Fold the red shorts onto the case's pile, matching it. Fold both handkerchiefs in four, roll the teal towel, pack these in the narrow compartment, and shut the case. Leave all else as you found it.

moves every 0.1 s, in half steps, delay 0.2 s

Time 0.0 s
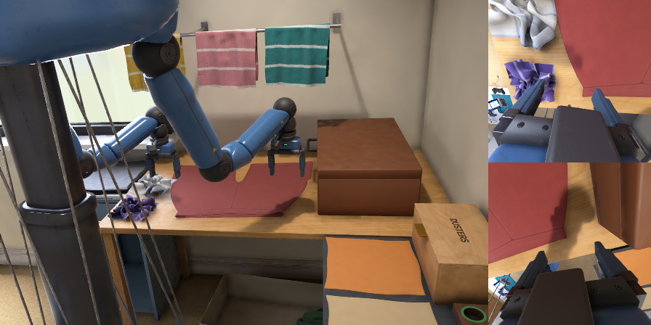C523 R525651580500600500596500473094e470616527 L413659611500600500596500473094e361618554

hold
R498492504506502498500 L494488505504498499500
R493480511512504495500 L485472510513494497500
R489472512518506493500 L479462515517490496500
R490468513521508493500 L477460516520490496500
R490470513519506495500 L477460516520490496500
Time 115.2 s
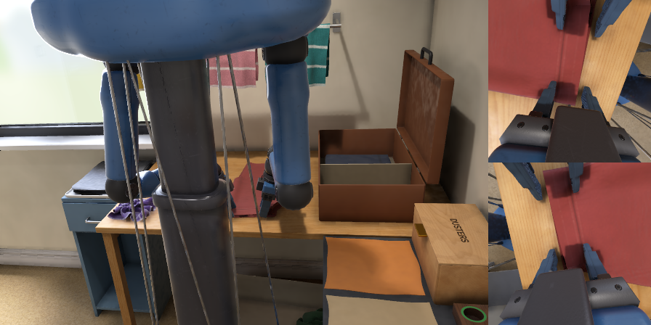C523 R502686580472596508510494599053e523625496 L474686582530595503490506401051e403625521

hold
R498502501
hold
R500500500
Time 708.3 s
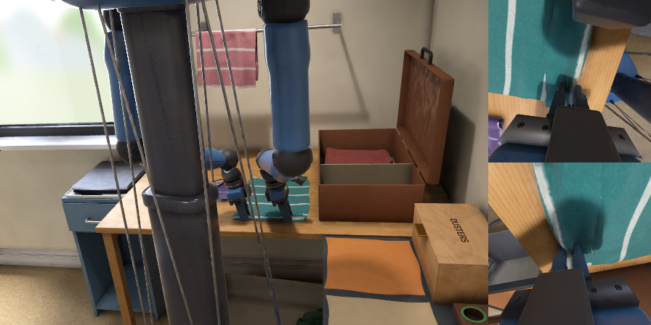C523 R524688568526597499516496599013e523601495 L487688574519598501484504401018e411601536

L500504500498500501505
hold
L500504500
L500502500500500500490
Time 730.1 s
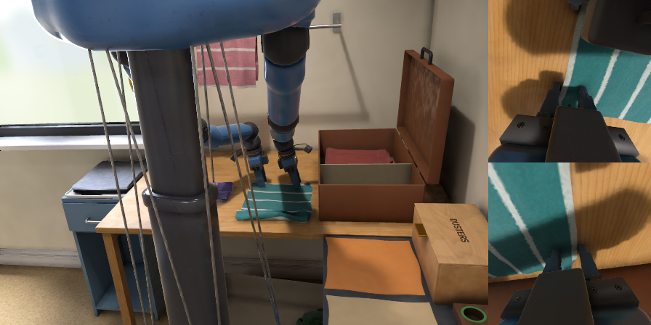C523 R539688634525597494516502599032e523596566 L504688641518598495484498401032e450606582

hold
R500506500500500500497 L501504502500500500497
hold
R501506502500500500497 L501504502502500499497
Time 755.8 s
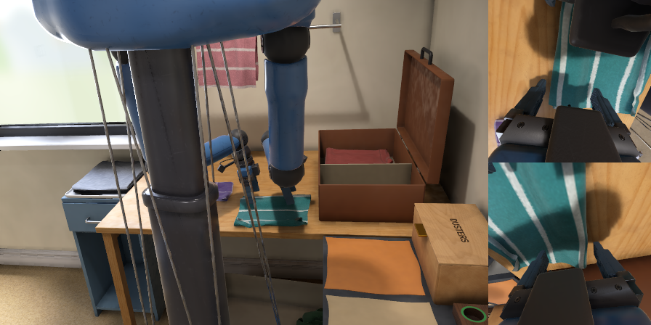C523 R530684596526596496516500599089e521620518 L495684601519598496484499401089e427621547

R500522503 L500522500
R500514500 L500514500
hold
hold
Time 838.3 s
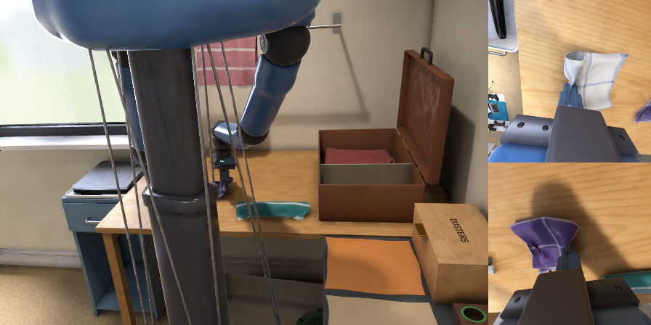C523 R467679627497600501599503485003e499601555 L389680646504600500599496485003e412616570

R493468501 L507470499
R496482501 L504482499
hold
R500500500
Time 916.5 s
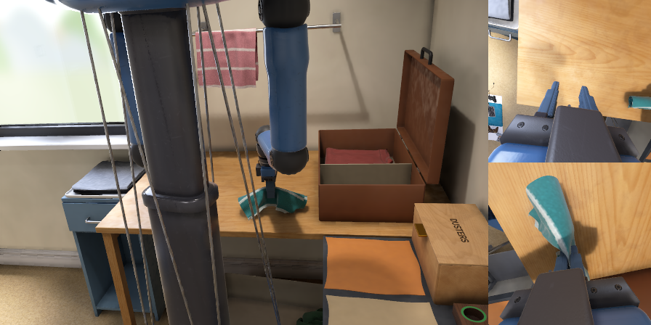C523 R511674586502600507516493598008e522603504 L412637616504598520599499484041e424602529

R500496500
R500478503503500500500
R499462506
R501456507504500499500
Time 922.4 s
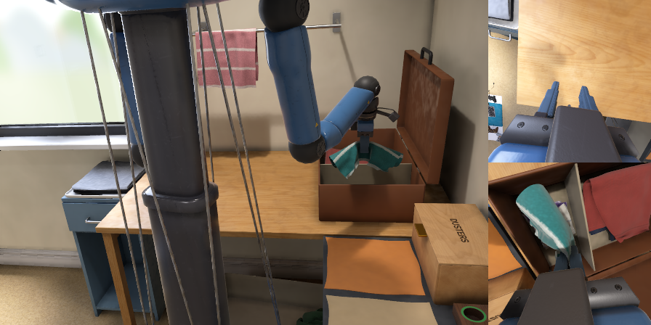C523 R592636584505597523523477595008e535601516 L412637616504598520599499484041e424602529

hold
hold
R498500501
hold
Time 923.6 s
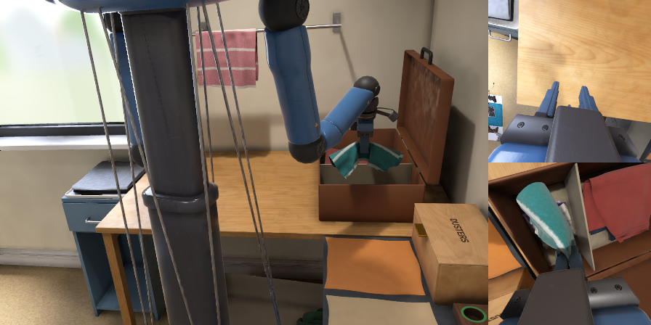C523 R592636584506597523523477595008e535601516 L412637616504598520599499484041e424602529

hold
hold
hold
hold
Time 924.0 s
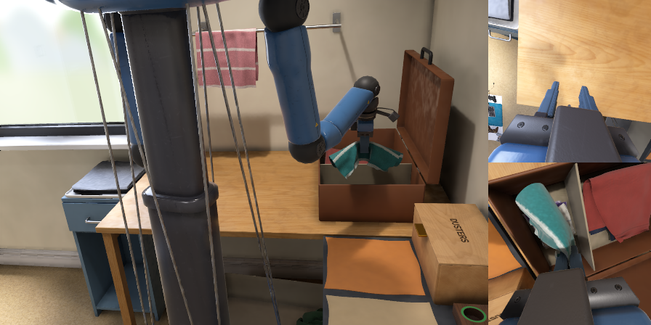C523 R592636584506597523523477595008e535601516 L412637616504598520599499484041e424602529

hold
hold
hold
R500502500497500500500
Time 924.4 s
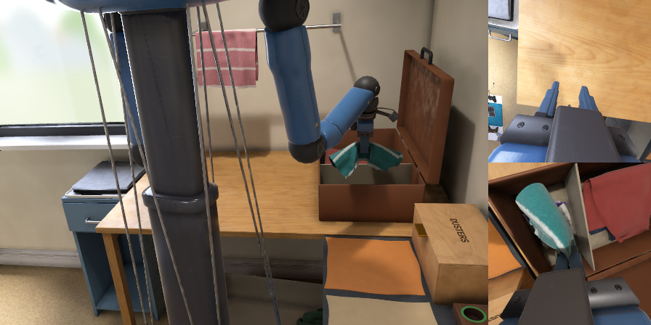C523 R592636584506597523523477595008e535601516 L412637616504598520599499484041e424602529

R500508500
R501510502498502501500
R501510502498502501500
R500510500497500500500
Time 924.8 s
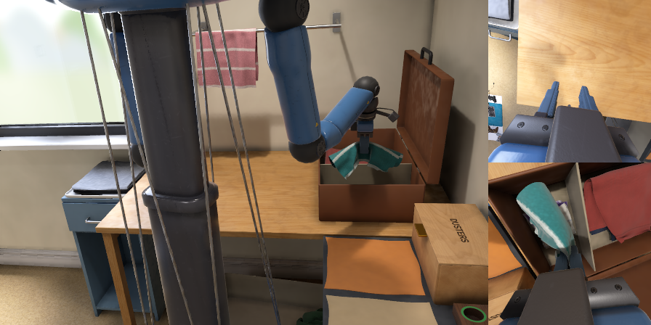C523 R592637584505598521523478595008e535601516 L412637616504598520599499484041e424602529

R500512500
R500510500498500501500
R500510500498500501500
R500510500
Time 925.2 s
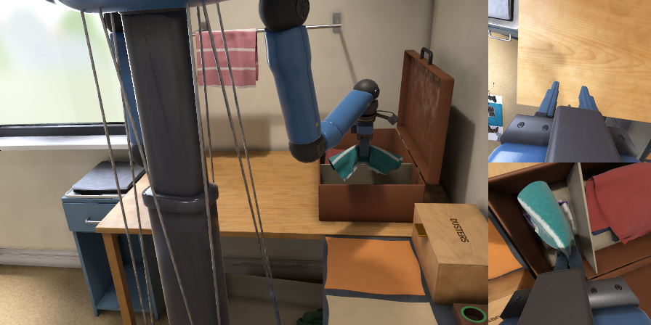C523 R592640584505598519524480595008e535601517 L412637616504598520599499484041e424602529

R500510500497500500500
R500510500
R500510503498500501500
R498512501498500501500
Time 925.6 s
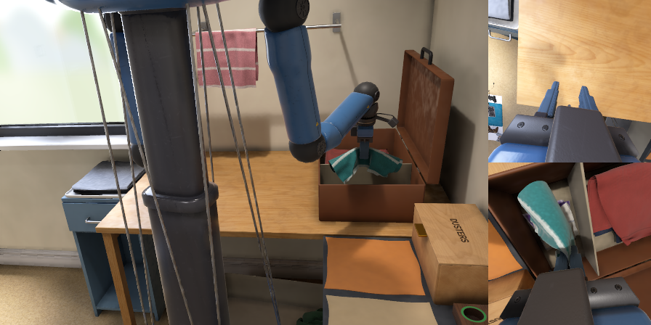C523 R592642584505598518523481595008e535601517 L412637616504598520599499484041e424602529

R500510500497500500500
R500510500
R500510500498502501500
R500512500497502503500
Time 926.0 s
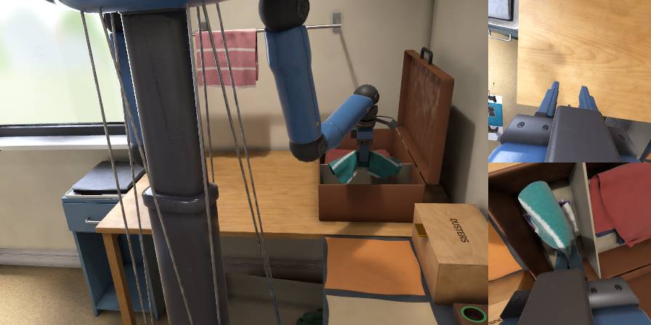C523 R592644585505599516523483596008e536601517 L412637616504598520599499484041e424602529

R500510500
R500510500497500500500
R500510500
R501510502
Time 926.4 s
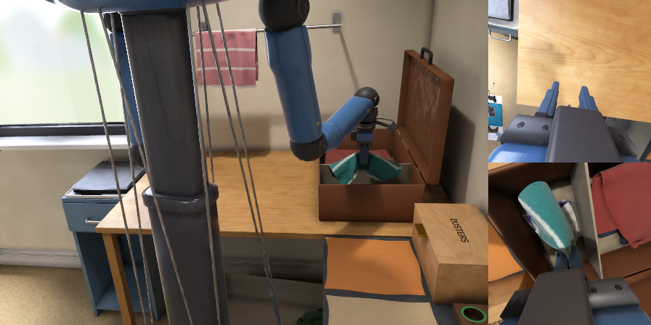C523 R592647585504599515524485596008e536601518 L412637616504598520599499484041e424602529

R500510500498500501500
R500510500
R500510500497500500500
R500510500497500500500
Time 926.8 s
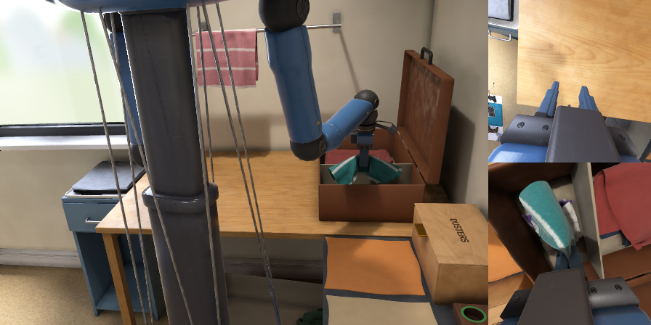C523 R592649585503599513524486596008e536601519 L412637616504598520599499484041e424602529

R500510500
R501510502498500501500
R501510502497500500500
R500510500497500500500
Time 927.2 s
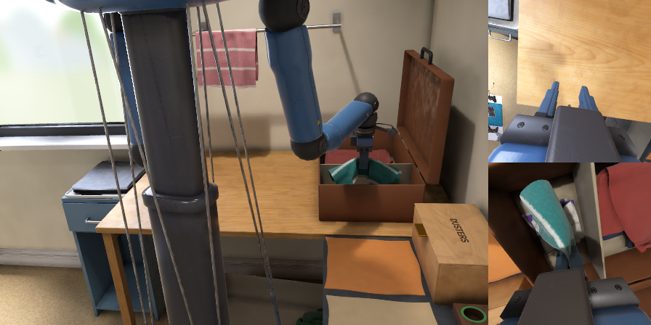C523 R592652585503599512524488596008e537600519 L412637616504598520599499484041e424602529

R500512500
R500510500498500501500
R499510498
R499510498497502500500
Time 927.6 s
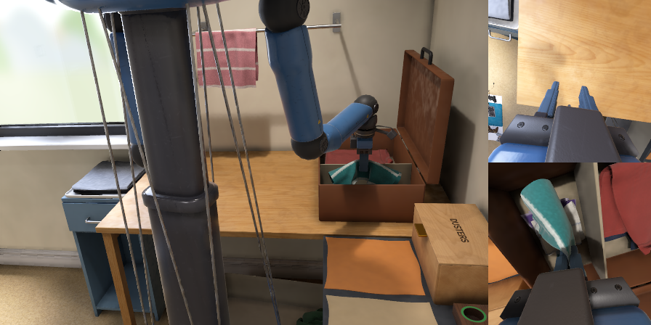C523 R592654585503599510524490596008e537600520 L412637616504598520599499484041e424602529

R500510500
R501510502498500501500
R500512500
R500510500
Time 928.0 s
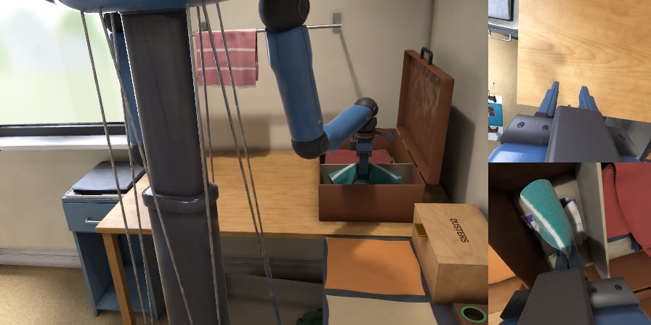C523 R592657585503600508525491596008e538600521 L412637616504598520599499484041e424602529

R499510498497500500500
R499510498
R500510500
R500510500
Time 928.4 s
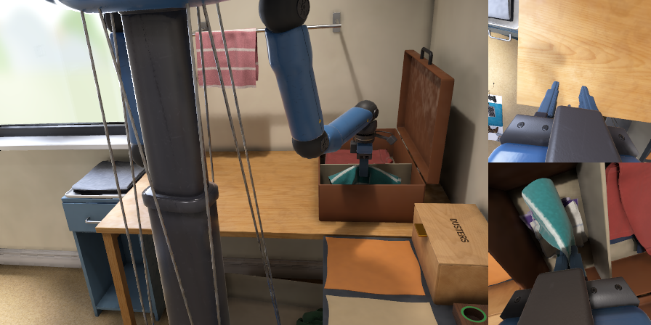C523 R592659585502600507525493597008e538600521 L412637616504598520599499484041e424602529

R500510500498500501500
R500512500
R500510500
R500510500497500500500
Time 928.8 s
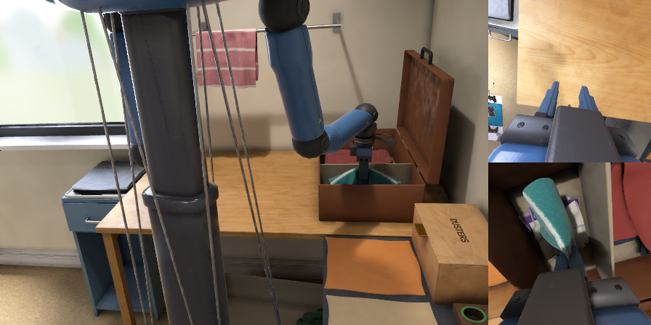C523 R592662585502600506525493597008e538600521 L412637616504598520599499484041e424602529

R500510500
R500510500
R499512498
R497510497498500501500
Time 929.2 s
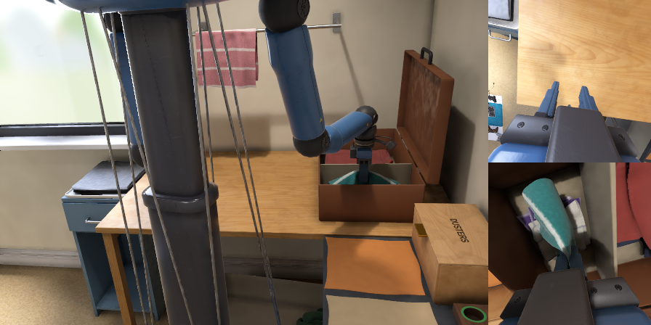C523 R592664585502600505524495597008e539600522 L412637616504598520599499484041e424602529

R498508494496500501500
R500506490494500502500
R500506490494498502500
R500506490496498501500
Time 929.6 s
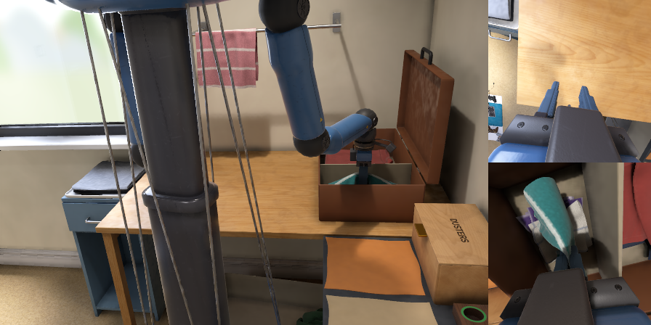C523 R592667584501600503524497597008e539599523 L412637616504598520599499484041e424602529

R498506491496500501500
R497508490496500501500
R497506490496498501500
R498506488496498501500
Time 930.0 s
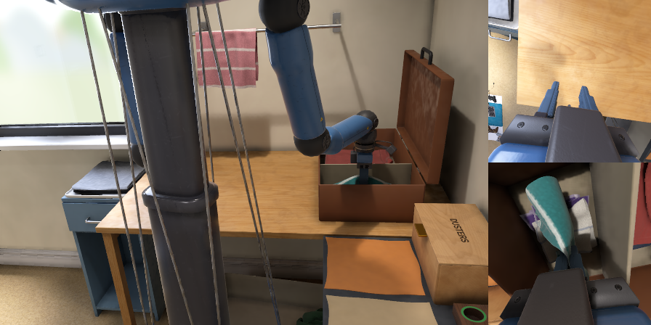C523 R592668582500600500524500597008e539599523 L412637616504598520599499484041e424602529

R500506490493500501500
R500506490493500501500
R498506491494500502500
R498506488494500502500
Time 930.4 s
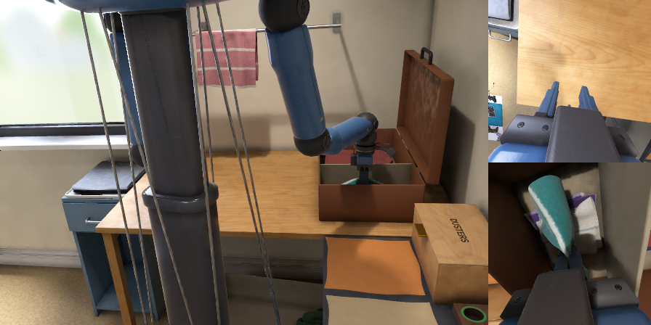C523 R591670580499600495523505597008e540599523 L412637616504598520599499484041e424602529

R498504488494498499500
R498504488494498499500
R498504488494498502500
R498504488494500502500
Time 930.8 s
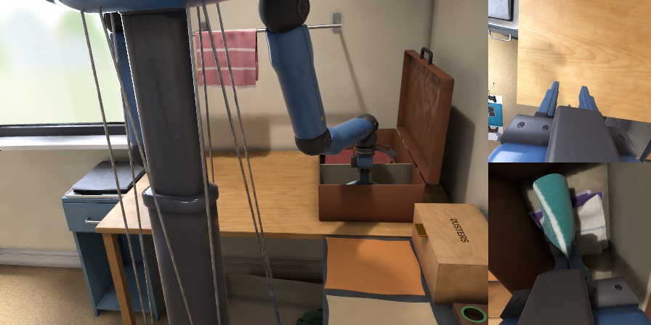C523 R591671577499600491522509597008e540599523 L412637616504598520599499484041e424602529

R497506490493500501500
R498506491
hold
R500500497498500501500
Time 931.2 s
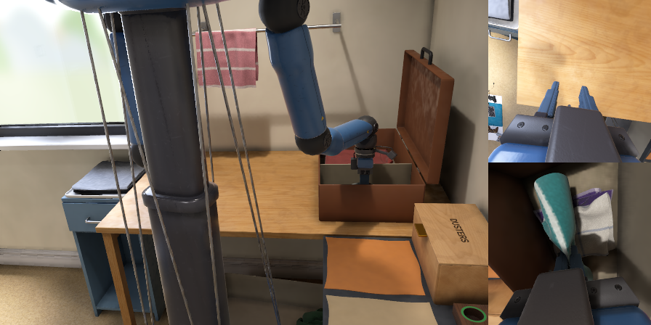C523 R590672575498599486521514597008e540599524 L412637616504598520599499484041e424602529

hold
hold
hold
hold
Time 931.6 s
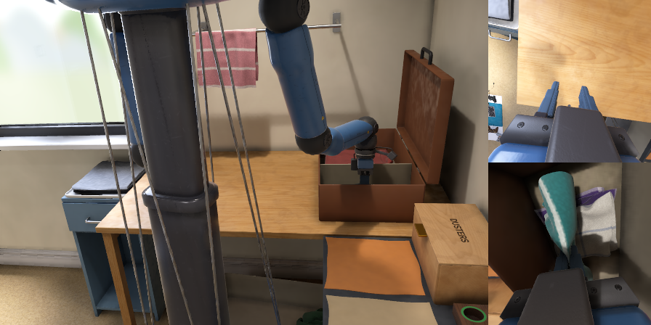C523 R590673575497599486521514597008e540599524 L412637616504598520599499484041e424602529

hold
hold
R499500498
R499504496497498500500
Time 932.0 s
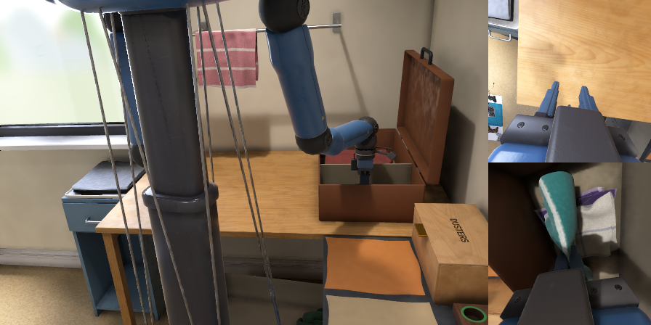C523 R590673575497599486521515597008e540599524 L412637616504598520599499484041e424602529

R498508494496498501500
R498510494496498501500
R499508493
R499508493497498500500
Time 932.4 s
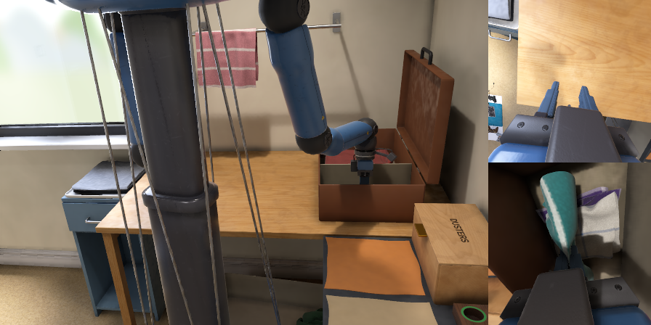C523 R590674574497599483520517597008e541599524 L412637616504598520599499484041e424602529

R499508493496498501500
R498508494
R499510496496500501500
R499510496494500502500
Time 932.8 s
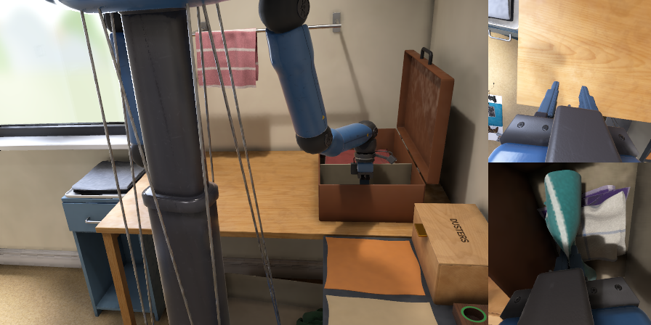C523 R590676572497598481519519596008e541598525 L412637616504598520599499484041e424602529

R499508496496500501500
R499508496496500501500
R499508496496500501500
R499506496
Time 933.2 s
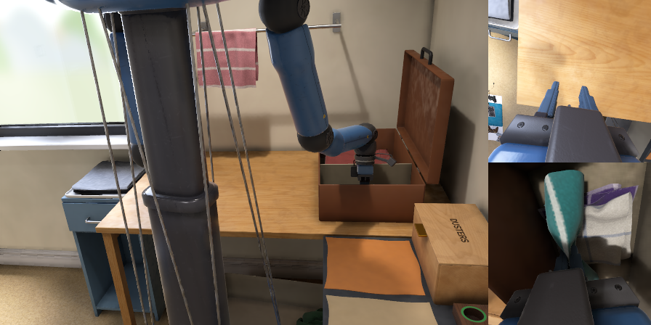C523 R590678571496597478518523596008e542598526 L412637616504598520599499484041e424602529

hold
hold
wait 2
R501500502498500501507
R501498502
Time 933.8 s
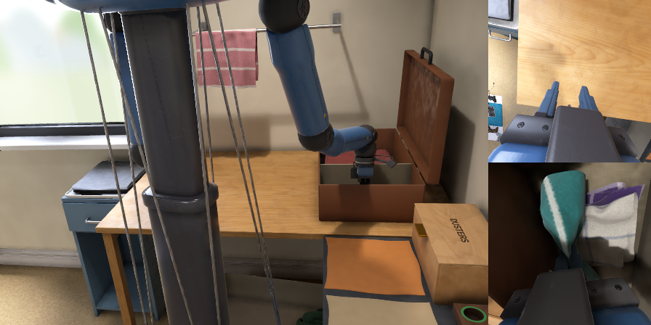C523 R590679571495597477518524595008e542598527 L412637616504598520599499484041e424602529

R501498502500500500514
hold
R500498500500500500507
R501496502
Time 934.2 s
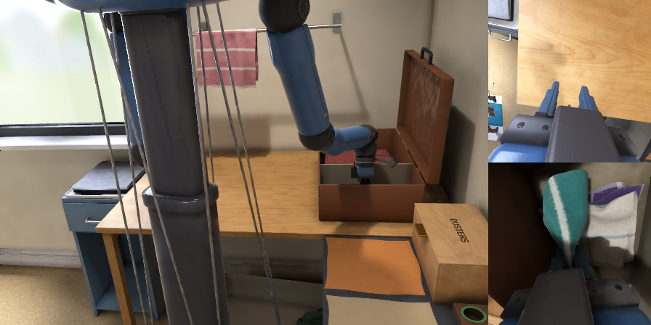C523 R590679571495597476518524595022e543597527 L412637616504598520599499484041e424602529

R501496502500500500507
R501496502
R500496503500500500506
R500496503
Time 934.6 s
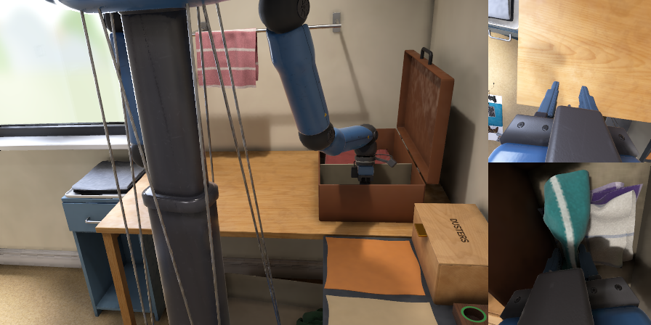C523 R590678571495597476518524595036e543597527 L412637616504598520599499484041e424602529

R501494502500500500506
R501490502502500499500
R501488504502500499505
R499488506502500499500
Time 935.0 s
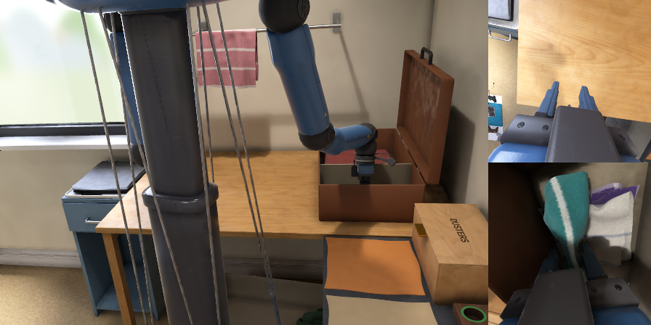C523 R590677572495597477518524595048e543597527 L412637616504598520599499484041e424602529

R501488504503500500505
R500488503503500500500
R501486504504500499500
R499478506506500498500
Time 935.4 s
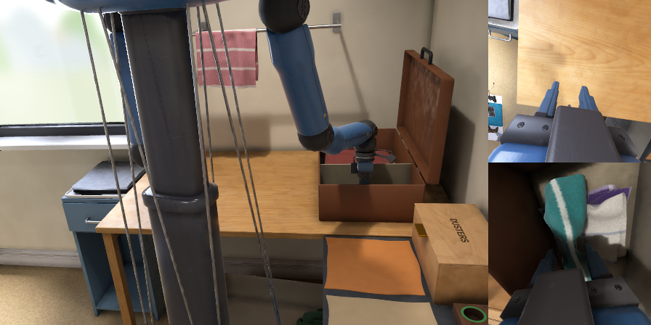C523 R590675573496597478518522596058e542598527 L412637616504598520599499484041e424602529

R501468507507498499503
R502464509509496498500
R502464509509496498500
R500466510509498498500
